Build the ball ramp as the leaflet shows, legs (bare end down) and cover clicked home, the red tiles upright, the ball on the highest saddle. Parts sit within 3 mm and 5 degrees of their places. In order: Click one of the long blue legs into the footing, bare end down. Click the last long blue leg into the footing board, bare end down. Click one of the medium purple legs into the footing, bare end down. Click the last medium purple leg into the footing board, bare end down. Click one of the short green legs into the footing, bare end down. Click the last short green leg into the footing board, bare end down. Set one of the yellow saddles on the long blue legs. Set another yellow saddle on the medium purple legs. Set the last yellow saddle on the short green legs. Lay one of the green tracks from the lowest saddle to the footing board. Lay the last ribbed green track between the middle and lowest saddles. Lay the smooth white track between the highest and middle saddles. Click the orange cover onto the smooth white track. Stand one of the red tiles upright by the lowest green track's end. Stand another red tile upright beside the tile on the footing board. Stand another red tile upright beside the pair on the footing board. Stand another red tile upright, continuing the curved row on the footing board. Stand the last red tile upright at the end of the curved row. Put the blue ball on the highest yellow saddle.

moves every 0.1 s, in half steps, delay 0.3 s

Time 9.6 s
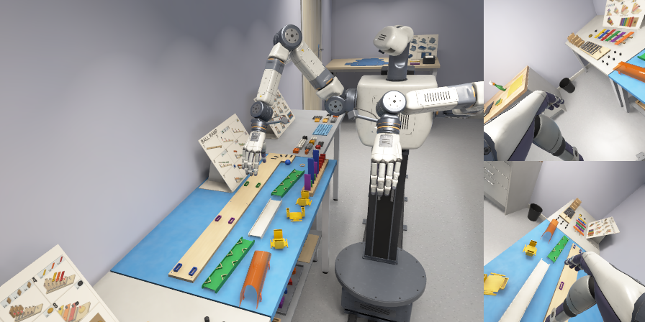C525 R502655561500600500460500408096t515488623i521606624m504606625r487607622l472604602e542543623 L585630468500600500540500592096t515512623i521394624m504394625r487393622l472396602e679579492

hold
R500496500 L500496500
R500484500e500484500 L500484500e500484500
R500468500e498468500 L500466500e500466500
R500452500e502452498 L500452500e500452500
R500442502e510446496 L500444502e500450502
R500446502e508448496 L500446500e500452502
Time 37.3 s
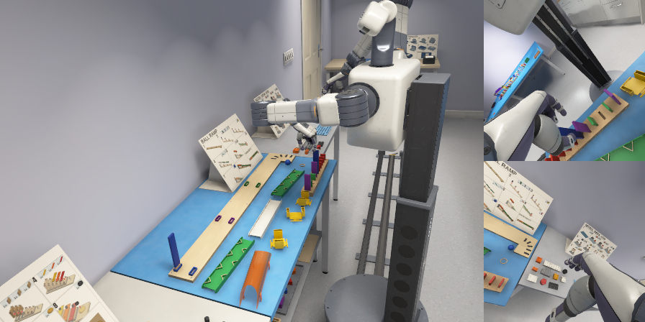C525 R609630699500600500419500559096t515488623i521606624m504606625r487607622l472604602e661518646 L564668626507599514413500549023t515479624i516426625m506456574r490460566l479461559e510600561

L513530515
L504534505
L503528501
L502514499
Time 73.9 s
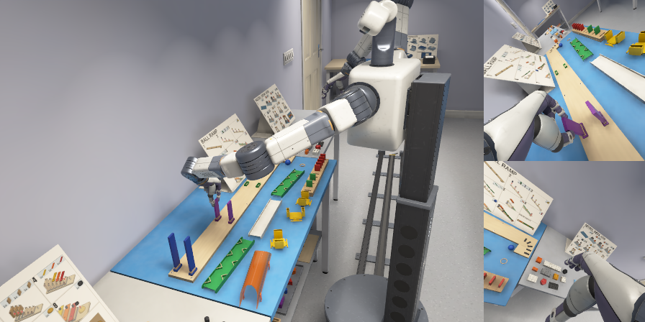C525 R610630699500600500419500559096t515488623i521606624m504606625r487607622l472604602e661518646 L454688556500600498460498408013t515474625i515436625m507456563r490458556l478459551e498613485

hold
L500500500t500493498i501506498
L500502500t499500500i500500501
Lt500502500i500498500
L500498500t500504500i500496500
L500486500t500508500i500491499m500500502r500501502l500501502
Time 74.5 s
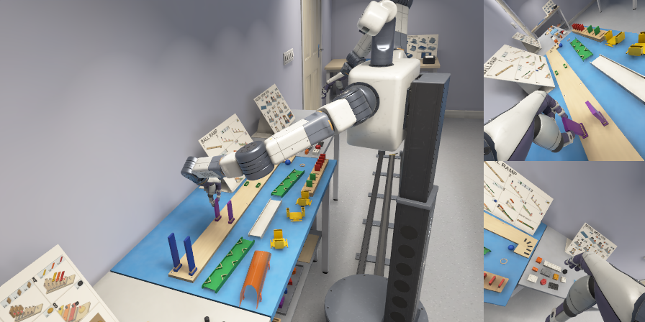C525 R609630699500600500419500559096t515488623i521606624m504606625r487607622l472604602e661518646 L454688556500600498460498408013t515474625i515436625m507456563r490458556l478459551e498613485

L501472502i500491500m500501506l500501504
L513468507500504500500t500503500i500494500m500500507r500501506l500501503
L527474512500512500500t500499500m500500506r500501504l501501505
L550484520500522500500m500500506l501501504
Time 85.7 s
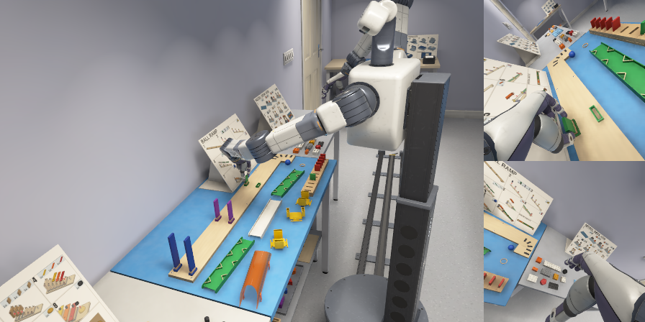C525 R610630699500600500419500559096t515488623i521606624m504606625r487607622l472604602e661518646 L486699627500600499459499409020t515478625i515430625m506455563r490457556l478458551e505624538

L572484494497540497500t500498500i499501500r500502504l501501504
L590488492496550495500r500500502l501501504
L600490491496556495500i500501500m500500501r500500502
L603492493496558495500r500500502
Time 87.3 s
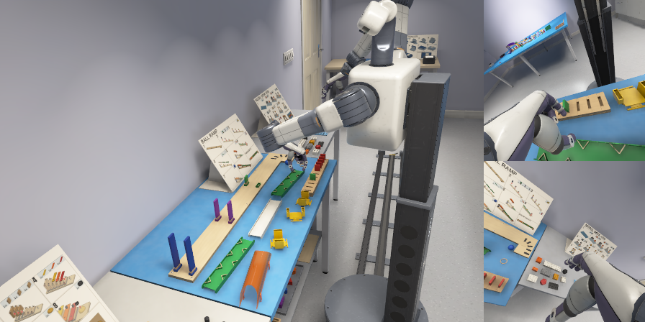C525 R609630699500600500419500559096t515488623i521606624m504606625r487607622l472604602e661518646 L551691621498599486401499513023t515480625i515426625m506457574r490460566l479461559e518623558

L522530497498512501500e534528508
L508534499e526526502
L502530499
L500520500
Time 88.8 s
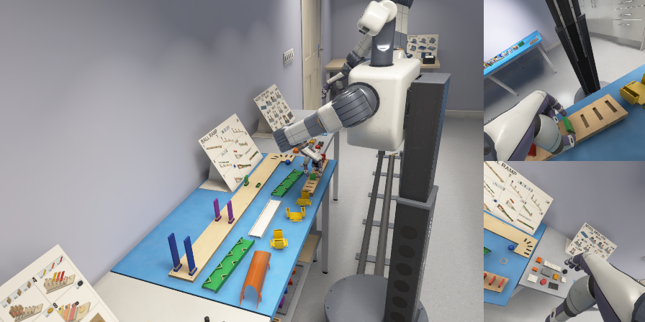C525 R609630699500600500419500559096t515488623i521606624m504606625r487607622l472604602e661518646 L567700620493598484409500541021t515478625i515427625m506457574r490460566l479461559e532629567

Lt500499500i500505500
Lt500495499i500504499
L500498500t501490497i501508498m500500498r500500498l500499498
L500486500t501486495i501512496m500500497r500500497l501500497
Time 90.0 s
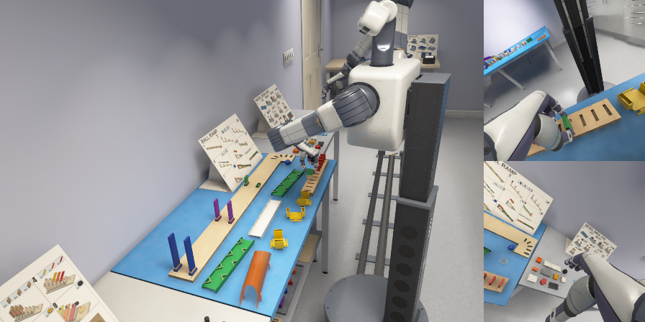C525 R610630699500600500419500559096t515488623i521606624m504606625r487607622l472604602e661518646 L561693620495598483404499528011t515471624i515433625m506457568r490460560l479461555e525626564

L410494501500440500500
L410496501502440499500m500499498r499499499l500499498
L412496501502442499500
L412498501500442500500
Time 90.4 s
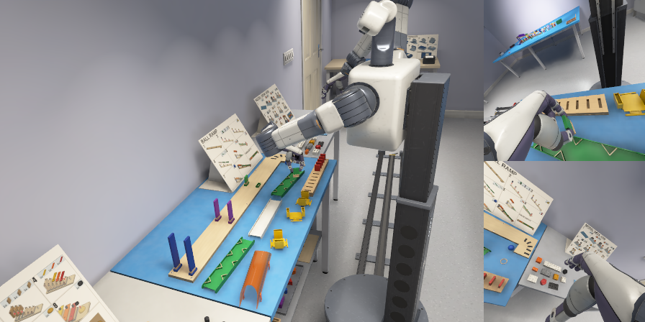C525 R609630699500600500419500559096t515488623i521606624m504606625r487607622l472604602e661518646 L544691620501598483401499489011t515471624i515433625m506457565r491460558l479460552e515626553

L412500501500442500500m500499499r500499499
L410502501501440502500
L412504501501440502500
L416506499503442501500r500498499
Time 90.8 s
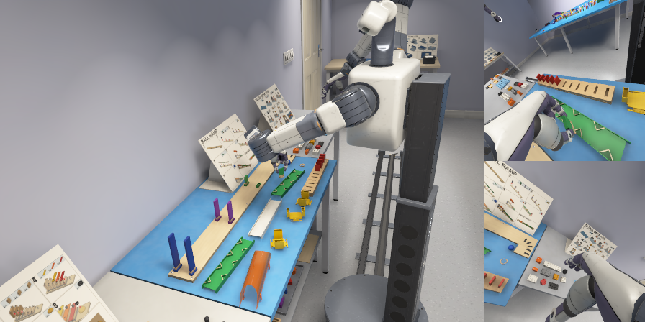C525 R609630699500600500419500559096t515488623i521606624m504606625r487607622l472604602e661518646 L526690620509598485413500450011t515471624i515433625m506456563r490459557l478459551e508625542

L420508500502446499500
L433512500500456500500
L448516502501466502500
L469522501501480502500
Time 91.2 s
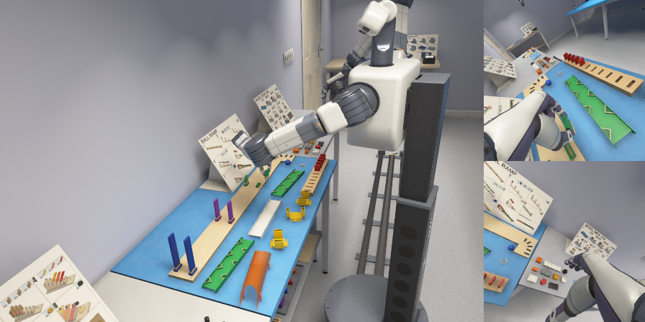C525 R609630699500600500419500559096t515488623i521606624m504606625r487607622l472604602e661518646 L509691621514599490441500419012t515471624i515433625m506455563r490458556l478459551e504625532

L485524500501490502500
L497516499
L500508500
hold
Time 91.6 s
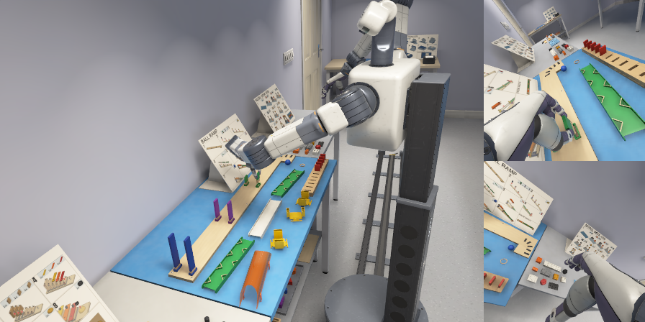C525 R609630699500600500419500559096t515488623i521606624m504606625r487607622l472604602e661518646 L500695621515599493459500409012t515471624i515433625m506455563r490457556l478459551e503626529

hold
hold
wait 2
L499500498499500496500
hold
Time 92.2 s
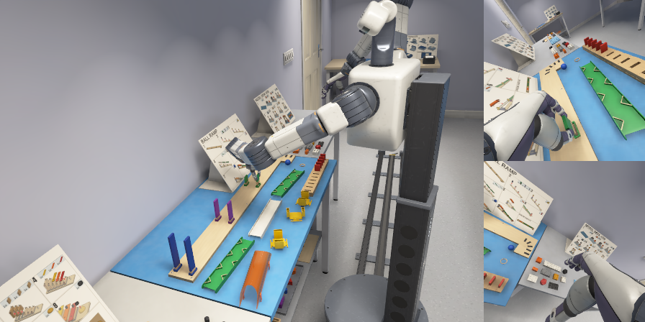C525 R609630699500600500419500559096t515488623i521606624m504606625r487607622l472604602e661518646 L500696621515599493459500409012t515471624i515433625m506455563r490457556l478459551e504627529

L500502500499502496500
L500504500
hold
L502504499
L500506500
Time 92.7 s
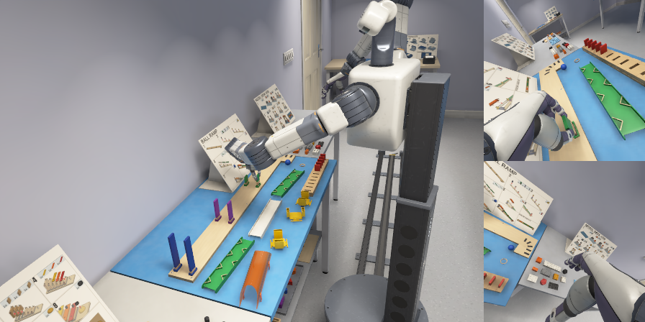C525 R609630699500600500419500559096t515488623i521606624m504606625r487607622l472604602e661518646 L500696621517598492459500409012t515471624i515433625m506455563r490457556l478459551e504627530

L500508500
L500506500
L500506500
hold
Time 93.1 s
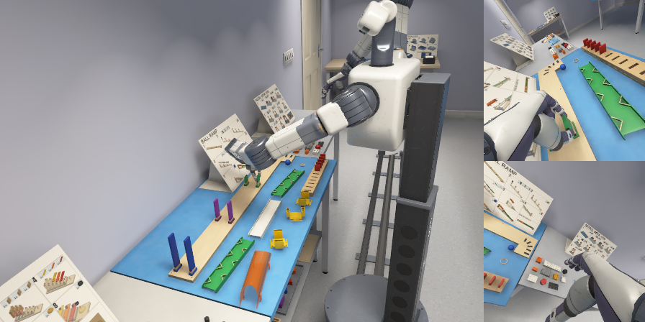C525 R609630699500600500419500559096t515488623i521606624m504606625r487607622l472604602e661518646 L500697621517598492458500409012t515471624i515433625m506455563r490457556l478459551e504627531

L500504500
hold
hold
hold
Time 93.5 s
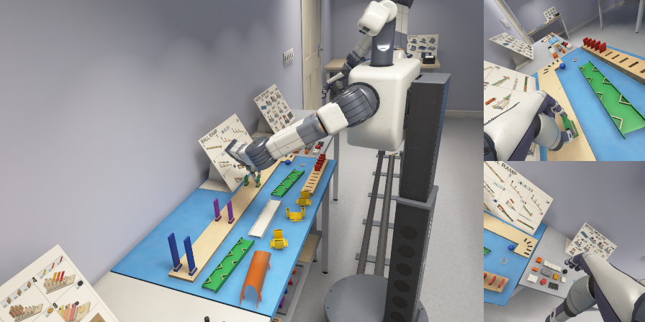C525 R609630699500600500419500559096t515488623i521606624m504606625r487607622l472604602e661518646 L500698621517598492458500409012t515471624i515433625m506455563r490457556l478459551e505628531

L500504500
L500508500
L500510500
L500508500
L500508500
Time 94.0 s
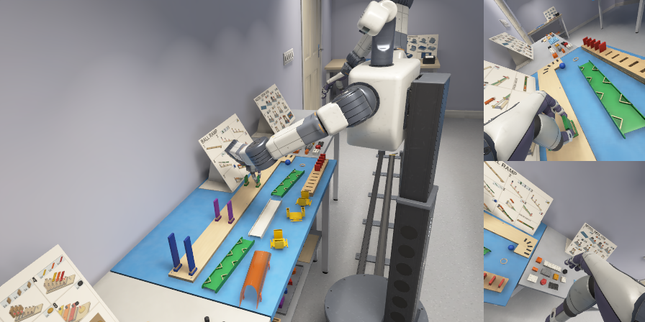C525 R609630699500600500419500559096t515488623i521606624m504606625r487607622l472604602e661518646 L500699621517598492458500409012t515471624i515433625m506455563r490457556l478459551e505628531

hold
hold
L502500499
L502494499
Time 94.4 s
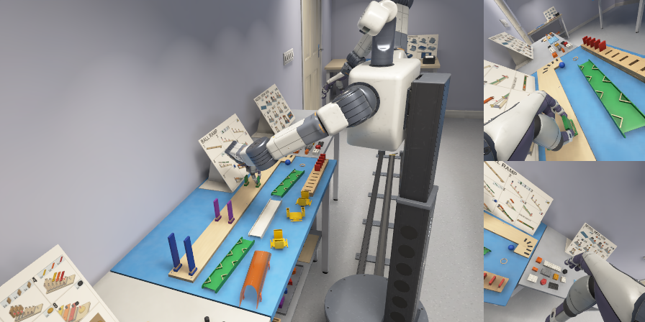C525 R610630699500600500419500559096t515488623i521606624m504606625r487607622l472604602e661518646 L499700621517598492458500409012t515471625i515434625m506455563r490457556l478459551e505628531

L501492502
L501494502
hold
hold
L500498500t500493498i501506498
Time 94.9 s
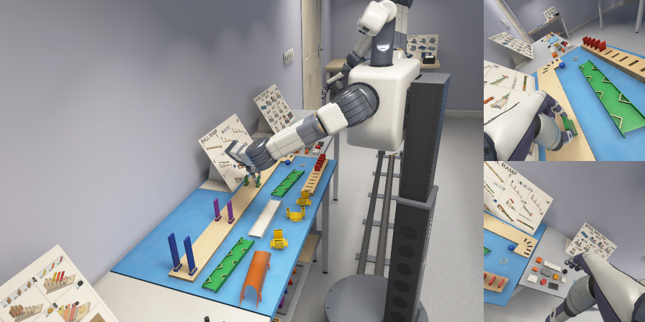C525 R609630699500600500419500559096t515488623i521606624m504606625r487607622l472604602e661518646 L500700620517598492458500409012t515472625i515434625m506455563r490457556l478459551e505628531

L501500502t501500500i500501500
Lt500502500i500498500
L500496500t500504500i500496500
L499486498t500508499i500491500m500501503r500501502l500501501
L499474496t500502499i500498500m500501505l501502502
L502470487498498501500t500511500i500489500m500500506r500502506l501502505
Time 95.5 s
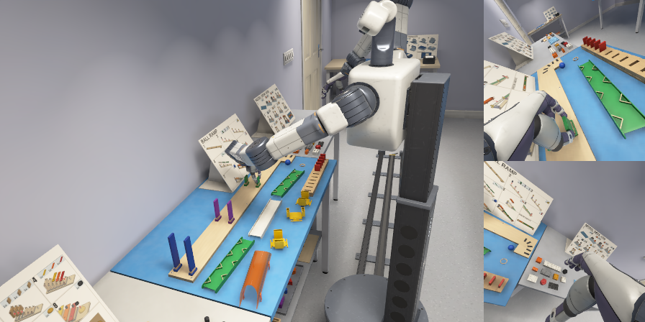C525 R609630699500600500419500559096t515488623i521606624m504606625r487607622l472604602e661518646 L500699621517598492458500409015t515474625i515433625m506455563r490457556l478459551e505628531

L504472472497496499500t500521500i500479500m500500506r500501504
L506476446499494496500t500524500i500476500m500500505
L508480420499492496500m500501505r500500502l500500502
L510484400498490494500
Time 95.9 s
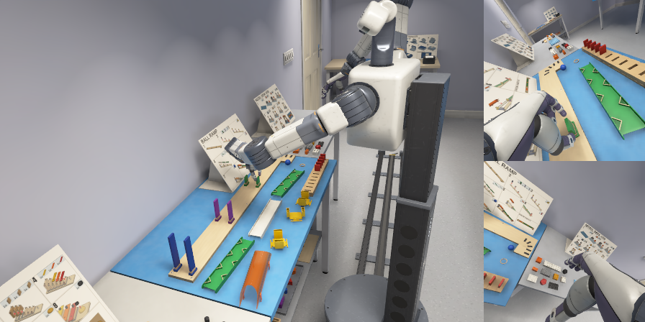C525 R609630699500600500419500559096t515488623i521606624m504606625r487607622l472604602e661518646 L500695620517598492459500409024t515480624i515426625m506456567r490458559l479461553e503626529

L514484391498490494500r500500502l500500502
L513486389498490494500r500500502l500500502
L513490389498490492500r500500502
L513492389498488492500r500500502l500500502
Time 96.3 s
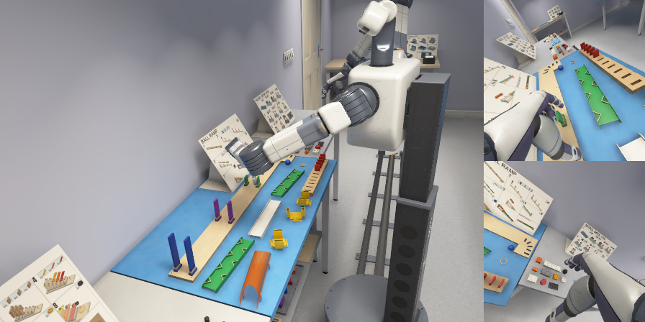C525 R609630699500600500419500559096t515488623i521606624m504606625r487607622l472604602e661518646 L501691605519598492464499407059t514503624i515403625m506457574r490459562l479461557e499624511

L513494389498488492500
L512494387498488494500r500501501
L512496387498490494500
L512498387498490494500
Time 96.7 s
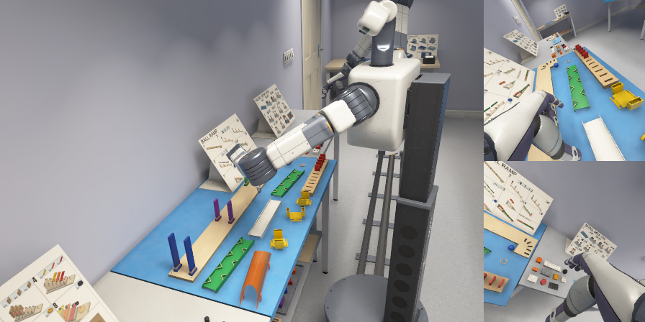C525 R609630699500600500419500559096t515488623i521606624m504606625r487607622l472604602e661518646 L504688583524597493471500404059t514504624i515402625m506457574r490459565l478461559e500620488

L513500389499490492500
L512502387499488492500
L512504387498488492500
L512506387498488494500
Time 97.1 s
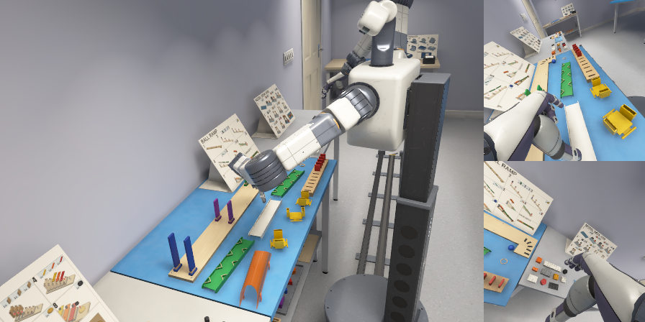C525 R609630699500600500419500559096t515488623i521606624m504606625r487607622l472604602e661518646 L507687560528596494479500402059t514504624i515402625m506457574r490460566l478461560e506613467

L514508386500490494500
L513514389500490494500
L513520395498490494500
L509526411498490494500
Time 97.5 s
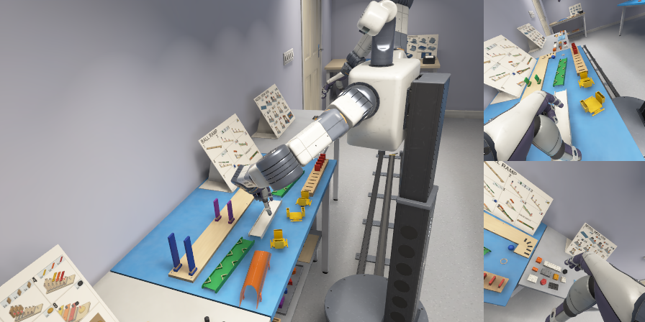C525 R609630699500600500419500559096t515488623i521606624m504606625r487607622l472604602e661518646 L510688537532594496487500401059t514504624i515402625m506457574r490460566l478461560e514602451

L507532429
L505534456499496498500
L502532480499498498500
L503522495
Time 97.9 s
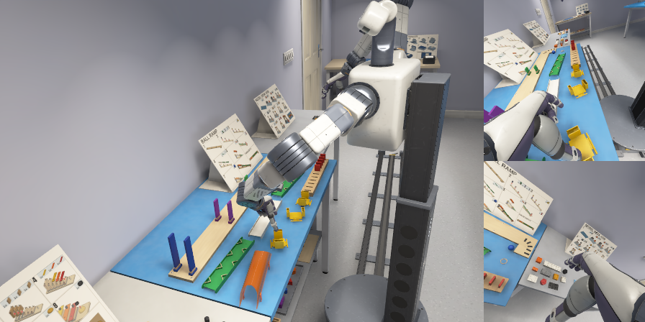C525 R610630699500600500419500559096t515488623i521606624m504606625r487607622l472604602e661518646 L512691517536593498494500400059t514504624i515402625m506457574r490460566l478461560e521593443

hold
hold
hold
hold
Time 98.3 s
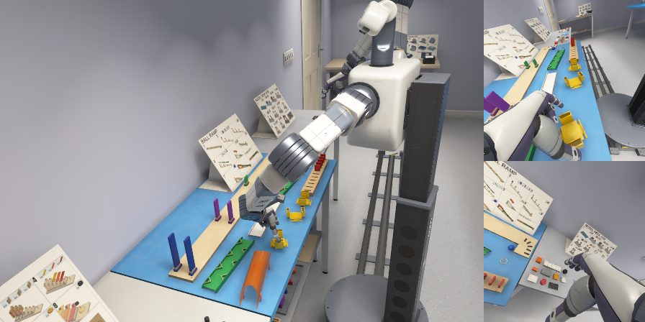C525 R609630699500600500419500559096t515488623i521606624m504606625r487607622l472604602e661518646 L513697511538593499496500400059t514504624i515402625m506457574r490460566l478461560e521594443

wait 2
L498516501
L498530501
L500536500500498500500
L500528500
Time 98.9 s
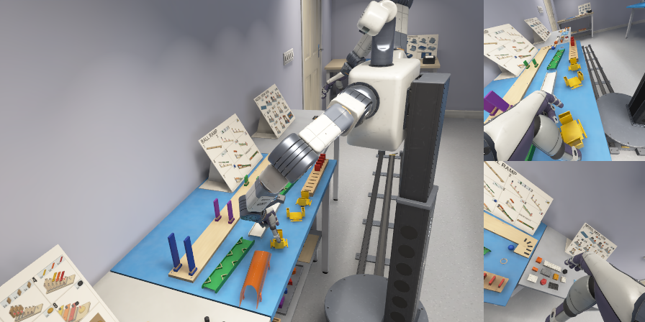C525 R609630699500600500419500559096t515488623i521606624m504606625r487607622l472604602e661518646 L513698511538593499496500400059t514504624i515402625m506457574r490460566l478461560e521594443

L500516500
L500506500
hold
hold
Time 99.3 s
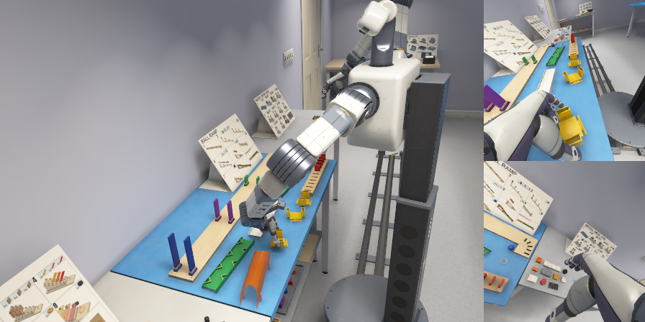C525 R609630699500600500419500559096t515488623i521606624m504606625r487607622l472604602e661518646 L513704511538593499497500400059t514504624i515402625m506457574r490460566l478461560e520598444

Lt500494500i500506500
L500502500
Lt500494500i500505500
Lt500495500i500505500
Lt500494500i500506500
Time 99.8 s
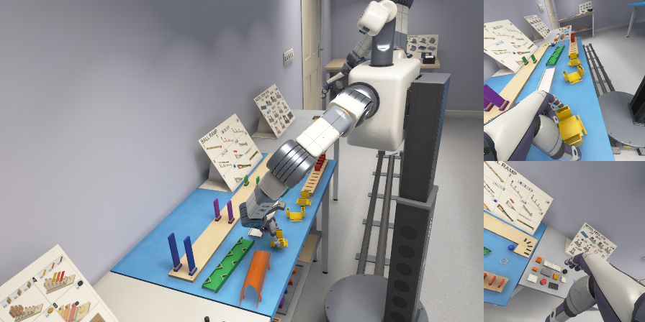C525 R609630699500600500419500559096t515488623i521606624m504606625r487607622l472604602e661518646 L513704511537593499497500400054t515501624i515406625m506457574r490460566l478461560e520598444

Lt500498500i500501500
Lt500494501i500505501l501500499
L498498501t501488501i501511501m500500497r500500497l501500497
L496486499t501484500i501516500
L491472497500496500500m500500497r500500497l501500497
L469458489500488500500m500500497r500500497l501500497
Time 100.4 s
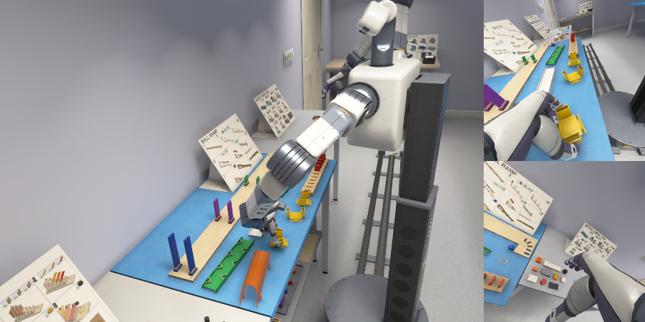C525 R609630699500600500419500559096t515488623i521606624m504606625r487607622l472604602e661518646 L513704511537593499497500400048t515496624i515410625m506457574r490460566l479461559e520599444

L447448479500478500500m500500497
L423440470500470500500m500500497r500500497l500500498
L411438465500464500500m500500497r500500497l500500498
L402438464500460500500
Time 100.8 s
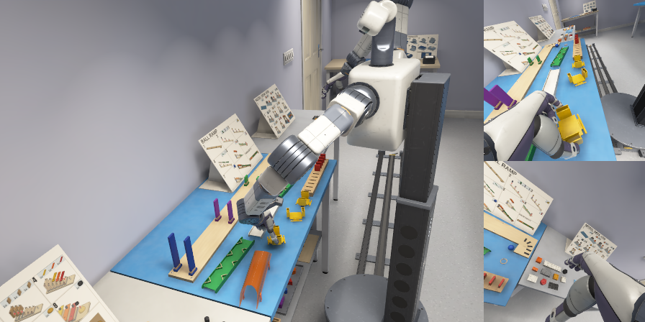C525 R609630699500600500419500559096t515488623i521606624m504606625r487607622l472604602e661518646 L509698510537593501502500400046t515495625i515411626m506456570r490460561l479461555e521595443

L402438464500460500500m500500497r500499498l500499498
L400440463500460500500
L400442463500460500500
L397444461500458500500m500499498r499499499l500499499
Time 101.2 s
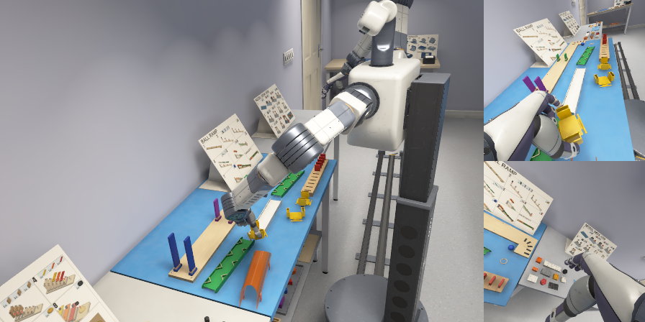C525 R609630699500600500419500559096t515488623i521606624m504606625r487607622l472604602e661518646 L491686503536593510527500404046t515495625i515411626m506456566r491460558l479461553e524586440

L399446461500458500500
L400448463500458500500
L398450463500458500500r500499499l500499499
L398454463500458500500
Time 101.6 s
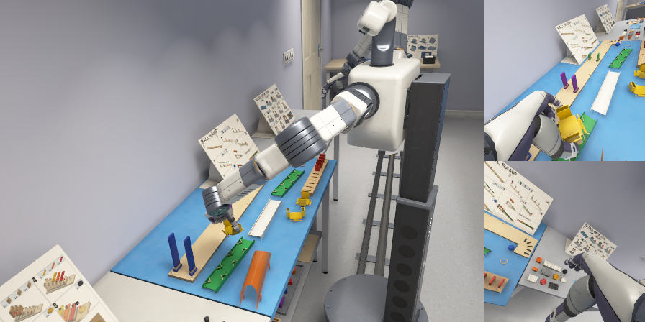C525 R609630699500600500419500559096t515488623i521606624m504606625r487607622l472604602e661518646 L470674496532593520553500415047t515495625i515411626m506456564r490459557l479459552e525582439

L400458463500458500500
L400464463499458503500
L407474465498460501500
L424488472498468501500
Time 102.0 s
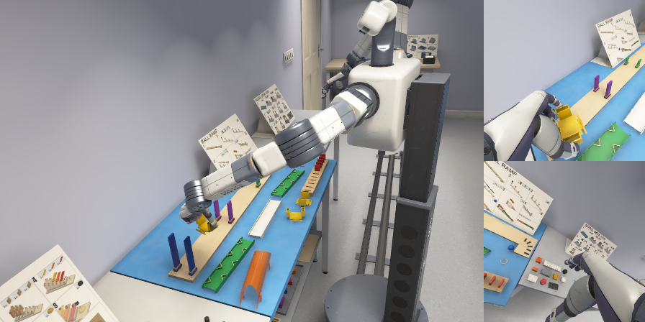C525 R609630699500600500419500559096t515488623i521606624m504606625r487607622l472604602e661518646 L450664488525592529575500434047t515495625i515411626m506455563r490458556l478458551e525583440

L443504480500476500500
L467520489501486502500
L486530496
L497522499
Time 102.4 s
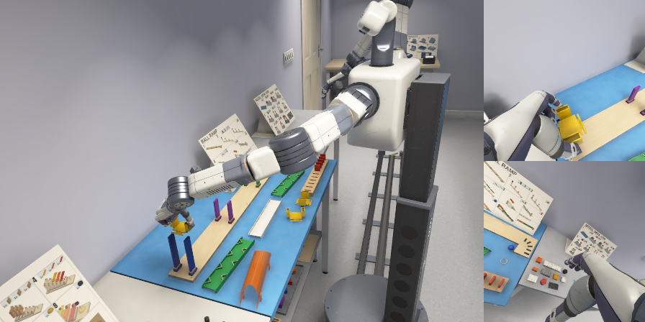C525 R609630699500600500419500559096t515488623i521606624m504606625r487607622l472604602e661518646 L432660482518593534589499455047t515495625i515411626m506455563r490458556l478458551e521589442

L500510500498500501500
hold
hold
hold
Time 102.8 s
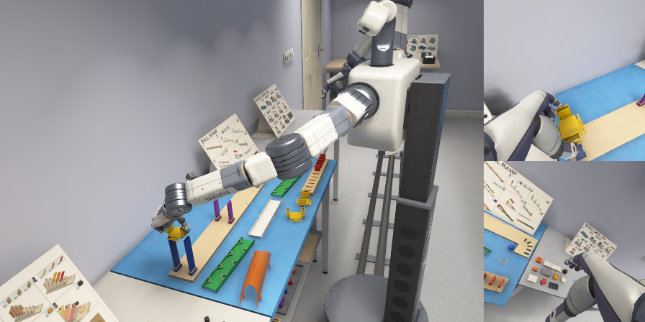C525 R609630699500600500419500559096t515488623i521606624m504606625r487607622l472604602e661518646 L429664481516592535591500459047t515495625i515411626m506455563r490458556l478458551e519593444

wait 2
L501502497
L503502495
L503504495
L501504497
L500506500t499485500r500499500
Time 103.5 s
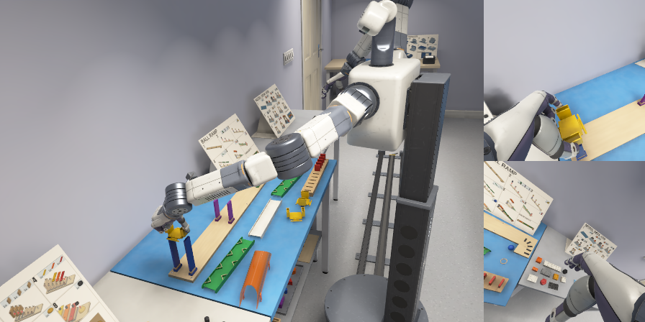C525 R609630699500600500419500559096t515488623i521606624m504606625r487607622l472604602e661518646 L429664481515593534591500459047t515495625i515411626m506455563r490458556l478458551e519593444

L501508502
L501510502
L500508500
hold
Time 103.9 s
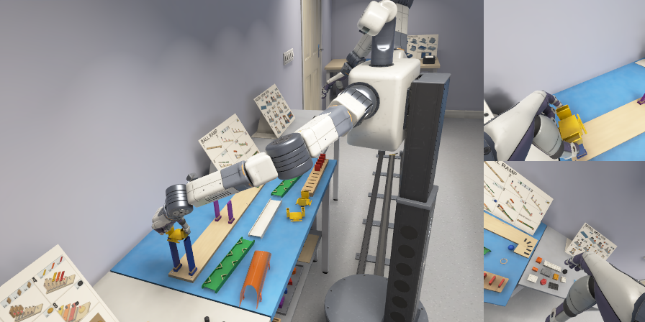C525 R609630699500600500419500559096t515488623i521606624m504606625r487607622l472604602e661518646 L429665480515593534591500459047t515495625i515411626m506455563r490458556l478458551e519593444

hold
Lt502485500
hold
hold
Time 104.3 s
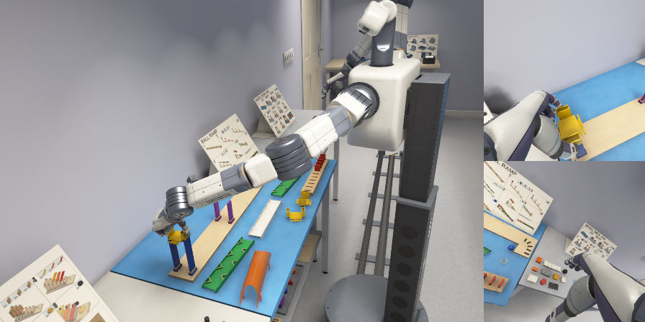C525 R609630699500600500419500559096t515488623i521606624m504606625r487607622l472604602e661518646 L429667480515593534591500459047t513495625i515411626m506455563r490457556l478458550e519594445

L500506500
L500512500
L500514500
L500512500
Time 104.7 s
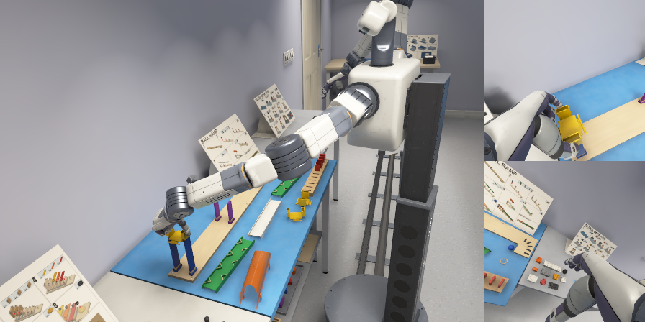C525 R609630699500600500419500559096t515488623i521606624m504606625r487607622l472604602e661518646 L429667480515593534591500459047t514495625i515411626m506455563r490457556l478458550e519594445

L500514500
L500516500
L500514500
L500510500
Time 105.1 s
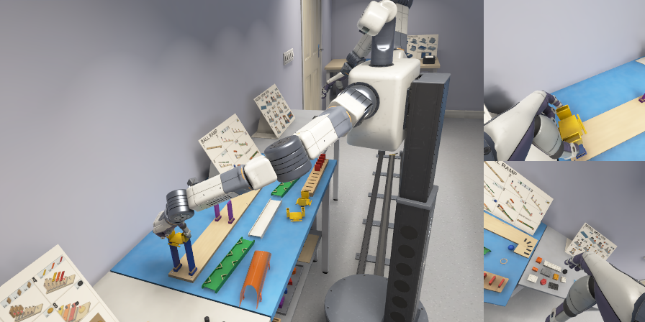C525 R609630699500600500419500559096t515488623i521606624m504606625r487607622l472604602e661518646 L429669480515593534591500459047t514495625i515411626m506455563r490457556l478458550e518595445

L500506500
hold
hold
L500500500t501489500i501511500
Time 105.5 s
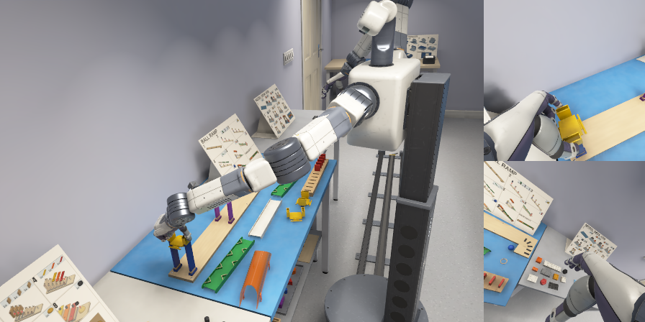C525 R609630699500600500419500559096t515488623i521606624m504606625r487607622l472604602e661518646 L429672480515593534591500459047t515495625i515411625m506455563r490457556l478458550e518596446

Lt500496500i500504500
Lt500501500i500499500
L500496500t500503500i500497500
L500482500t500505500i500495500
L503468501t500508500i500492500m500501505r500501502l500501503
L511460507498508501500t500505500i500494500m500500506r500502506
L522462516496518501500m500500507r500501504l501502506
L541472531497532503500m500500506r500501503l500501503
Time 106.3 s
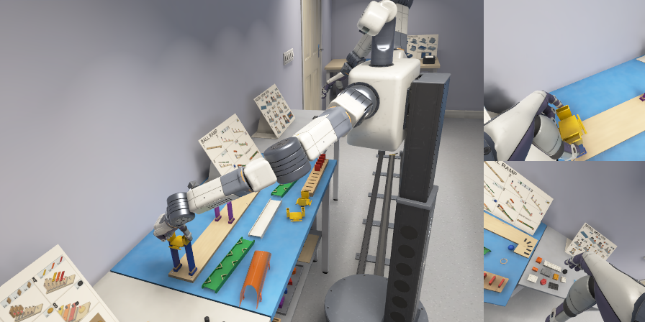C525 R609630699500600500419500559096t515488623i521606624m504606625r487607622l472604602e661518646 L429671480515593534591500459052t515499625i515408625m506455563r490457556l478458550e518596446

L560484544495546504500m500501505r500500502
L573496552495556504500l500500502
L576502555495560504500r500500502
L579506557495560506500r500500502
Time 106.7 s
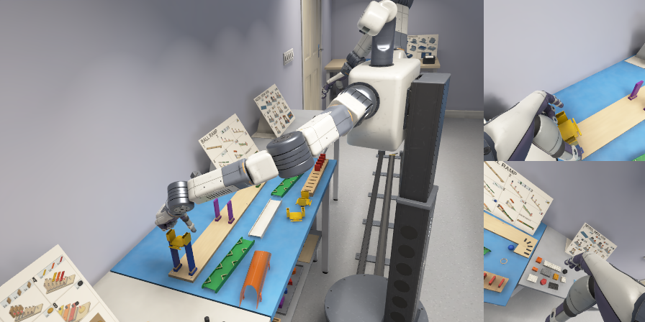C525 R609630699500600500419500559096t515488623i521606624m504606625r487607622l472604602e661518646 L434663483518594530586500449060t515504625i515402625m506456571r490459561l478460556e520591443

L579508557495562506500r500500502l500500502
L581512558496562508500r500500502
L581514558498562507500
L581516556498560507500r500501501l501500501
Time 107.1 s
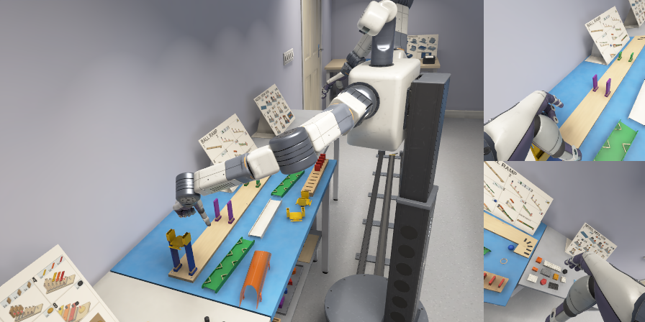C525 R609630699500600500419500559096t515488623i521606624m504606625r487607622l472604602e661518646 L449663494524595518559500419059t515504625i515402625m506457574r490459563l478460558e521588442

L579516557498560507500
L581518558500560506500
L581518558502562506500
L583520556502562508500
